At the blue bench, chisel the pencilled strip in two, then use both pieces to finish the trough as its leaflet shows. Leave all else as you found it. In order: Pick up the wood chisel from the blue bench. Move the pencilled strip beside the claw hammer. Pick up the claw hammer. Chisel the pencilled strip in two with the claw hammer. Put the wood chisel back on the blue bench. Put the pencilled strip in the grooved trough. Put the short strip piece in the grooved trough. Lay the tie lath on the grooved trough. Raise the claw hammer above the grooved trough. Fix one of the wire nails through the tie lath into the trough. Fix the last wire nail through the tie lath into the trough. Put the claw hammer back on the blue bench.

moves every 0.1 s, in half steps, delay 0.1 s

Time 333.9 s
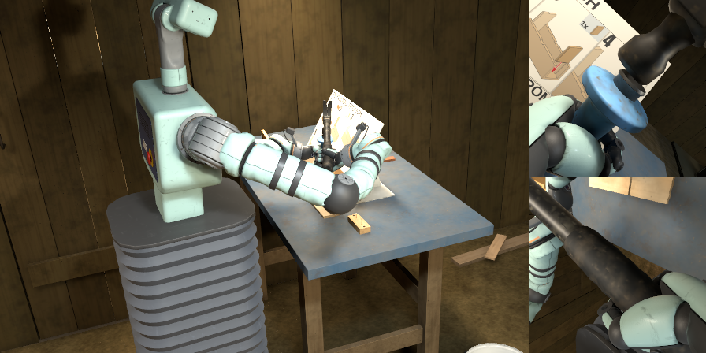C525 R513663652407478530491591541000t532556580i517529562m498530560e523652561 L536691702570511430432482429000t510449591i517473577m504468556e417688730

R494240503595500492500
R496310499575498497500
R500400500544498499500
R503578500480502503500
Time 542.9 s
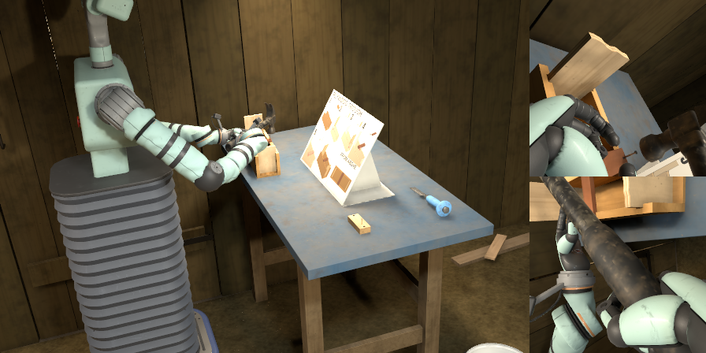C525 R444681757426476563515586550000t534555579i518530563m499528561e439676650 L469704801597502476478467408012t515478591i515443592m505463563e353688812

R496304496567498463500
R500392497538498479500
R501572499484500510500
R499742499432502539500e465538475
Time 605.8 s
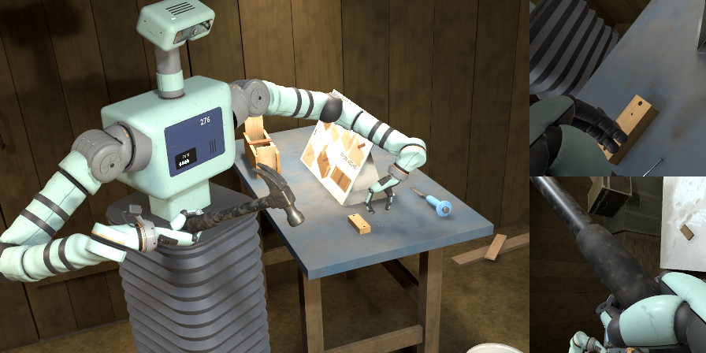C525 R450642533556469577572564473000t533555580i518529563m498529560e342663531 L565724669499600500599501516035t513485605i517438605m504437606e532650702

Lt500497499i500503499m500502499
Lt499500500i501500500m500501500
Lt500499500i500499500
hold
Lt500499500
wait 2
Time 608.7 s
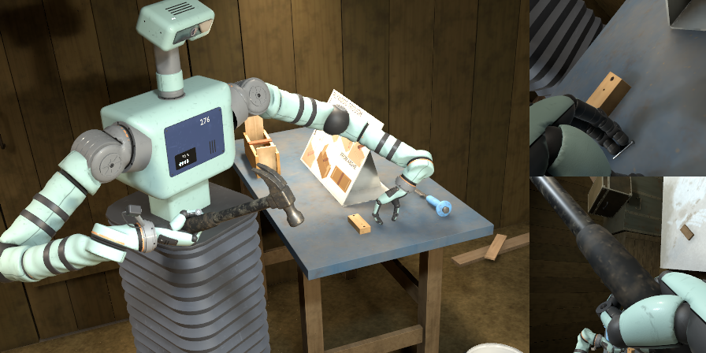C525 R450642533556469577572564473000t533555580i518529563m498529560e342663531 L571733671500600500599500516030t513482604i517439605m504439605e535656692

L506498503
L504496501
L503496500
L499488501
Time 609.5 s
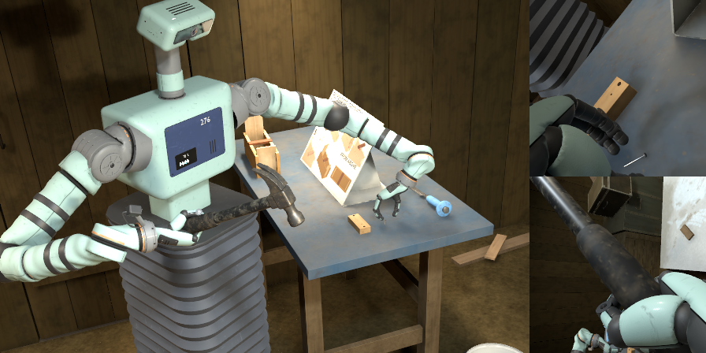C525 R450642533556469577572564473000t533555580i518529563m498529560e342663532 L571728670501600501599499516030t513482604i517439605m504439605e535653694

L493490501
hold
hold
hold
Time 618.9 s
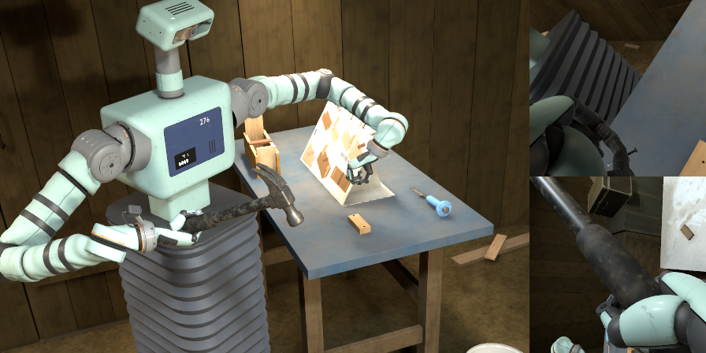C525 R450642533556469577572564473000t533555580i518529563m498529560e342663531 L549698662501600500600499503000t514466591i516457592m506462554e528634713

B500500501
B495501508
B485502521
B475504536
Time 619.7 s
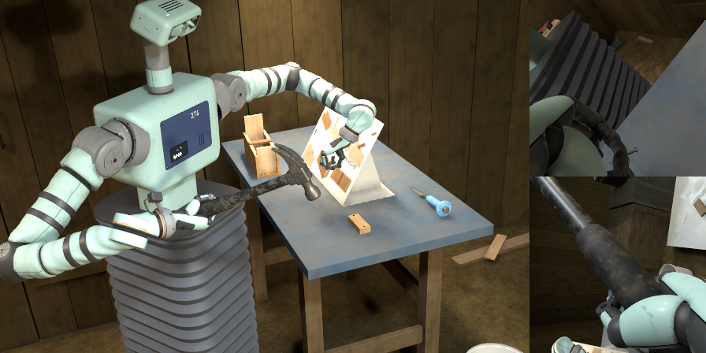C525 R454642553542468585576564487000t533555580i518529563m498528560e346663532 L529698697500600500598500520000t514466591i516457592m506462553e503633739

R499496496494500494500 Le500514497 B454505569
L500496494 B456505565
B461505558
B468504547
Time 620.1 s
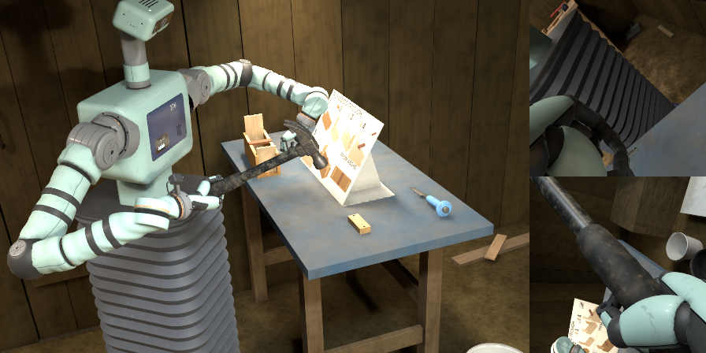C525 R455642575523469592577564502000t533555580i518529563m498528560e354662532 L498698731500600500591500541000t514466591i516457592m506462553e464635767

B477503533
B488502518
hold
hold
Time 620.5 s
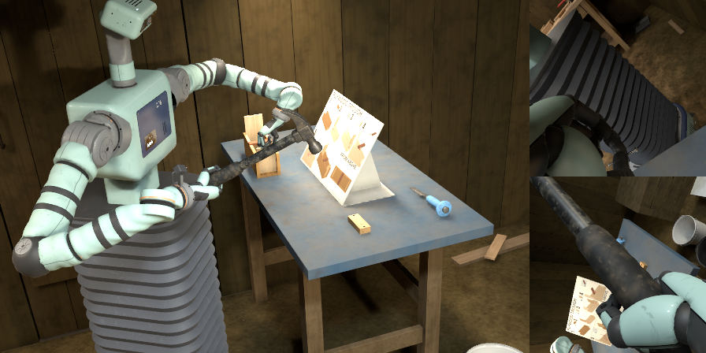C525 R452642585515469594577564509000t533555580i518529563m498528560e358662533 L482698744501600500587499549000t514466591i516457592m506462553e442635779

hold
hold
hold
hold
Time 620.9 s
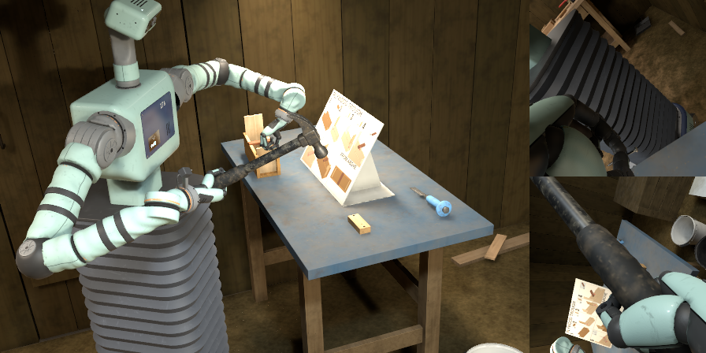C525 R455642583516469594576564509000t533555580i518529563m498528560e358662532 L484699743500600500588500548000t514466591i516457592m506462553e442635779

hold
R500496500 Lt505480486i505518483m500500499
R501496499499500493500
hold
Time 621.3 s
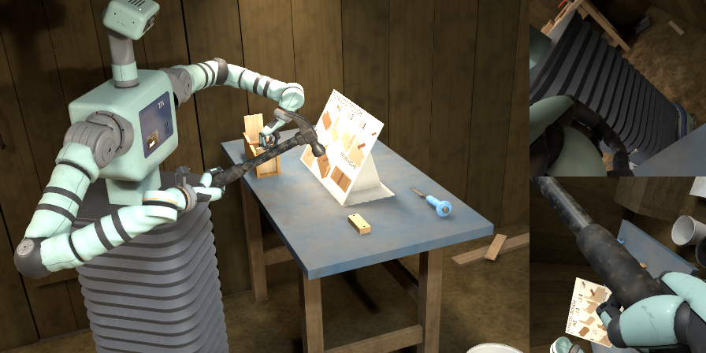C525 R454642583516469594576564509000t533555580i518529563m498528560e358662533 L484699743500600500588500548000t514466591i516457592m506462553e442635779

L499492499492502500500
R494494503 L500482497477504500500
L503478497469504500500
L506478494466504499500
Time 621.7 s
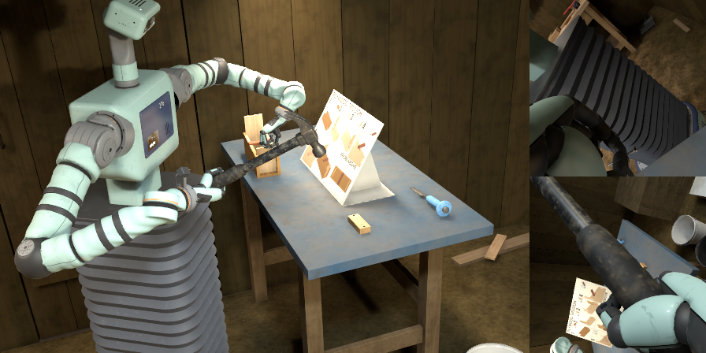C525 R454642583516469594576564509000t533555580i518529563m498528560e358662533 L484696742500599489588505546000t514465591i516457592m506462552e441635779

L507478493465504498500
L506478492465504498500
L506478492466504497500
L506478492466502497500
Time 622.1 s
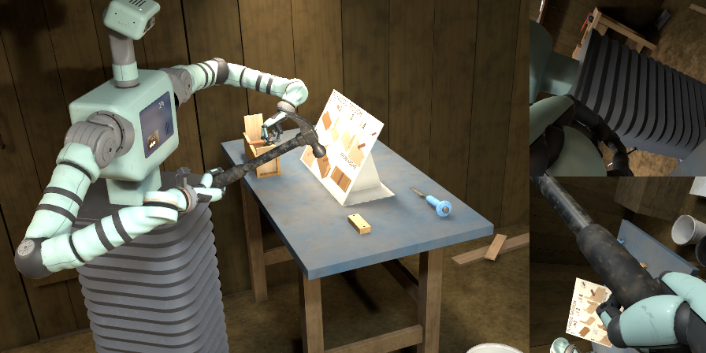C525 R454642583516469594576564509000t533555580i518529563m498528560e358662533 L486692739500593463590516541000t514465591i516457592m506462552e441635779

L503480492465500498500
L504482490465500498500
L507482490466500497500
L507482490465498498500
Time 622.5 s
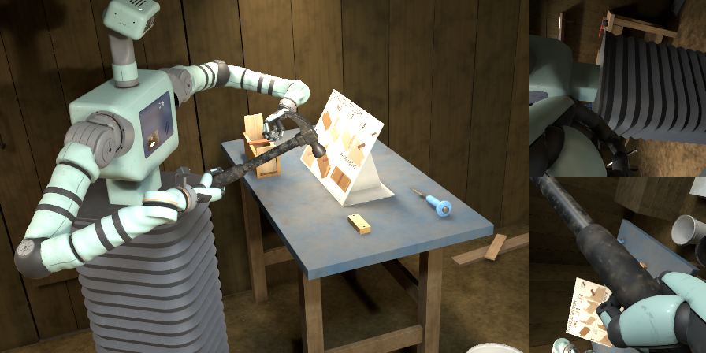C525 R454642583516469594576564509000t533555580i518529563m498528560e358662533 L488688737501580440591525535000t514465591i516457592m506462552e441637779

L506482489465496498500
L506480489466494499500
L507482487466494502500
L509484486466494502500
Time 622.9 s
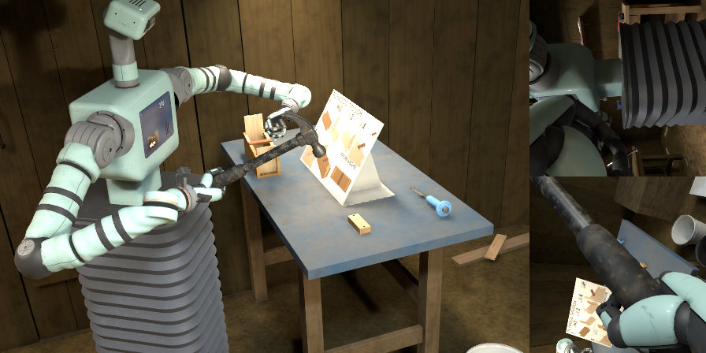C525 R454642583516469594576564509000t533555580i518529563m498528560e358662533 L490683733504561421590533530000t514465591i516457592m506462552e442641778

L507484485466492502500e503536489
L507482485466492505500e502538487
L509484483466492508500
L510486482467490509500
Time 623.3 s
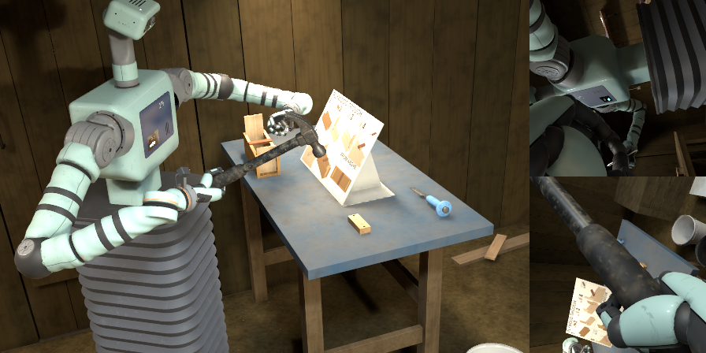C525 R454642583516469594576564509000t533555580i518529563m498528560e358662533 L493680730506539408587544525000t514465591i516457592m506462552e443648775

L509486483470490512500
L509486483470492515500
L510486479470494518500
L510488479473494521500
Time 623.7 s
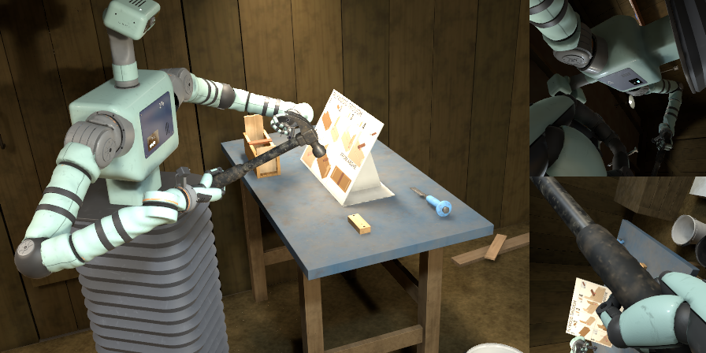C525 R454642583516469594576564509000t533555580i518529563m498528560e358662533 L495676725509518402580558518000t514465591i516457592m506462552e444655771

L512488480474496522500
L512488480474496522500
L512490480474498525500
L510490482476500527500
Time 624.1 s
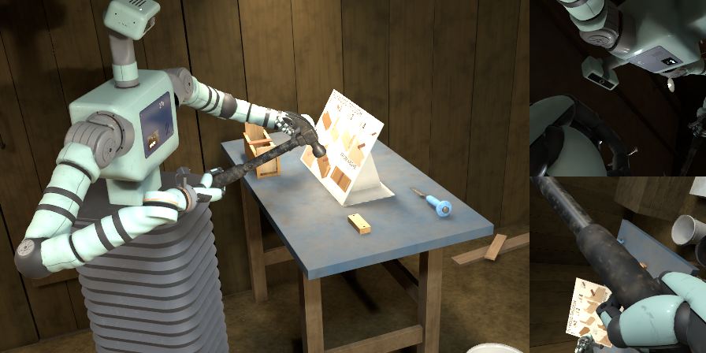C525 R454642583516469594576564509000t533555580i518529563m498528560e358662533 L499674721511500401568573507000t514465591i516457592m506462552e445663767

L510490482478502527500
L512492480480504528500
L512494480480504528500
L510494482480504528500
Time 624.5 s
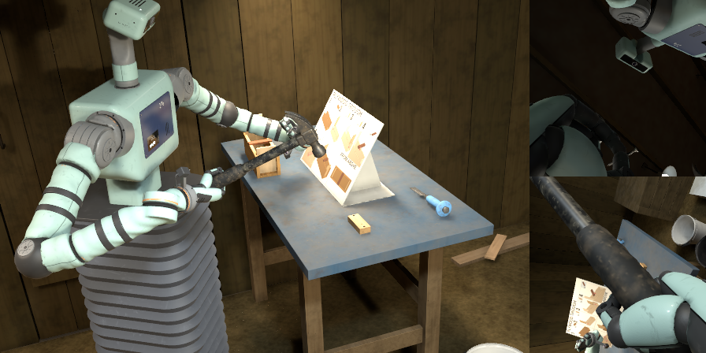C525 R454642583516469594576564509000t533555580i518529563m498528560e358662533 L502672716510486401550586493000t514465591i516457592m506462552e445669762

L510494482481506527500
L510496482481508527500
L510496482480508528500
L510496482480510528500
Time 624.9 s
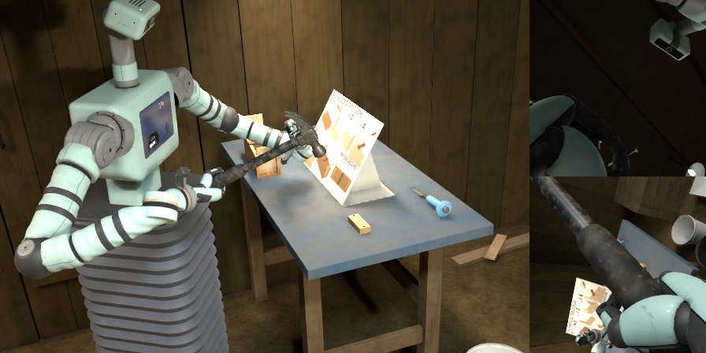C525 R454642583516469594576564509000t533555580i518529563m498528560e358662533 L504671712509474404530593477000t514465591i516457592m506462552e446673758

L510496482483510528500
L512498480483510528500
L512498480481510527500
L509498480481510527500
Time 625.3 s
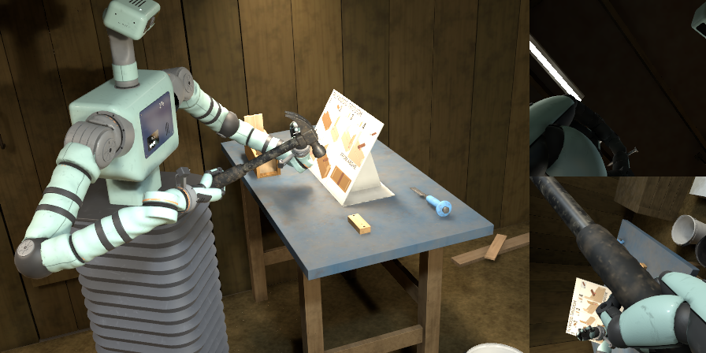C525 R454642583516469594576564509000t533555580i518529563m498528560e358662533 L508670708508462408507592463000t514465591i516457592m506462552e446676754

L509498480481510527500
R497494503 L512500480481512527500t506481486
L513500479481512527500
L512500480481510527500
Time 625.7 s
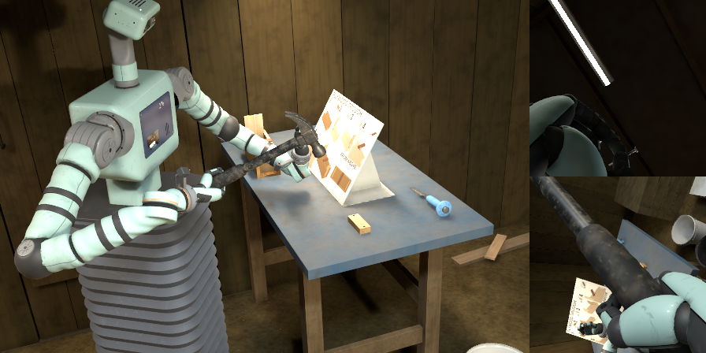C525 R454642583516469594576564509000t533555580i518529563m498528560e358662533 L511670703509451413485585450000t514466591i516457592m506462552e446678751

L512502480481510527500
L512502478481510527500
L512502478480508528500
L513504476480506528500
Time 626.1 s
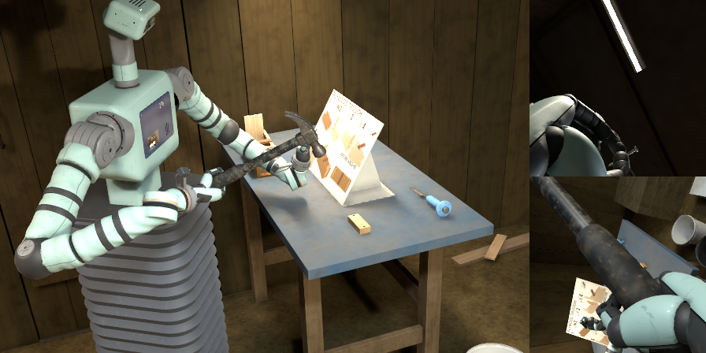C525 R454642583516469594576564509000t533555580i518529563m498528560e358662533 L514671698513441420464572441000t514466591i516457592m506462552e446680749

L513504476483506528500
L513504476483506528500
L515506475481504529500
L515506472483502531500
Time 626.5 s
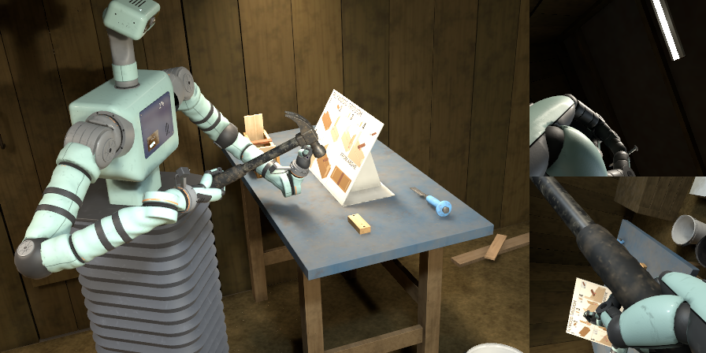C525 R454642583516469594576564509000t533555580i518529563m498528560e358662533 L518672693523434429447553434000t514466591i516457592m506462552e445683746

L515506472485502531500
L515508472485500531500
L517508472487498532500
L517508472491498534500
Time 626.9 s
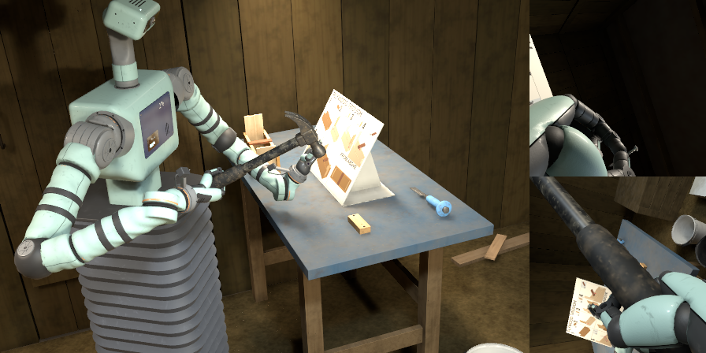C525 R454642583516469594576564509000t533555580i518529563m498528560e358662533 L522675686539433436437531429000t514466591i516457592m506462552e444685743

L516510471492496535500
L517512472494496534500
L519512471497496534500
L520512469501496535500
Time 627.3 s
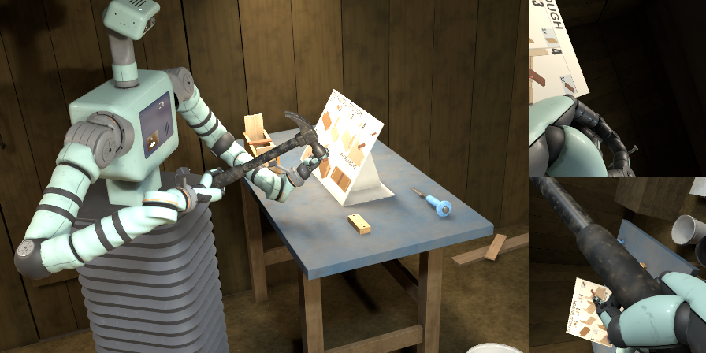C525 R454642583516469594576564509000t533555580i518529563m498528560e358662533 L527678679557442441433510426000t514466591i516457592m506462552e442688739

L519514468502496537500
L520514469504498535500t503482486i504515488
L520514469505500534500t502485490i503513491m500500501
L522514471505500534500i503513490
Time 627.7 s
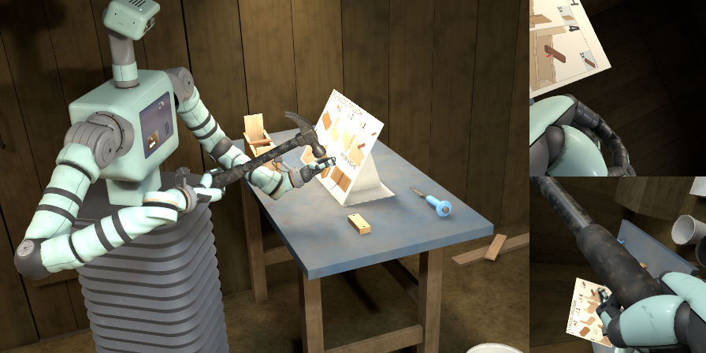C525 R454642583516469594576564509000t533555580i518529563m498528560e358662533 L533682672571461441434493425000t515463590i516459590m506462552e441690735

L522516471508502534500t501491495i502508495m500500502
L523520469508506534500t501492495i502507495m500500502
L517514478507506527500t500493496i501506496m500500503
L507504490t501492495
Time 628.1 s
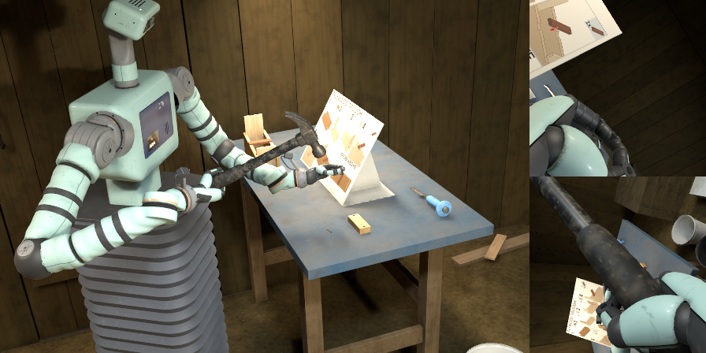C525 R454642583516469594576564509000t533555580i518529563m498528560e358662533 L538687664576483438436481426000t515463590i516459591m506463554e444691730

Lt500494496m500500498
Lt500496497i501504497
Lt499498497i500502497
Lt500499498i499501499m500500498
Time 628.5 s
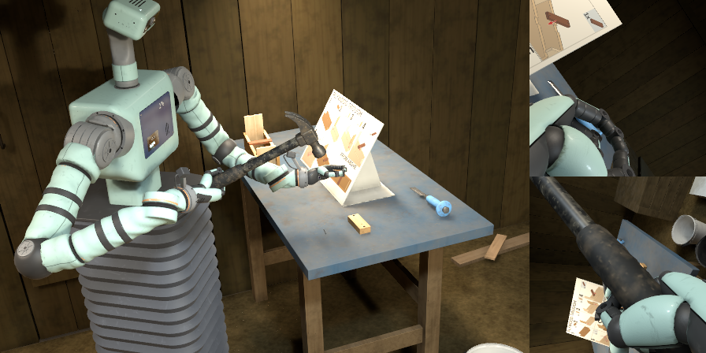C525 R454642583516469594576564509000t533555580i518529563m498528560e358662533 L539688663577486437436480426000t514464591i519458591m506463553e445690729

Li498500499m500499499
L497498506t501499499m500500502
Lm500501503
Lm500501503
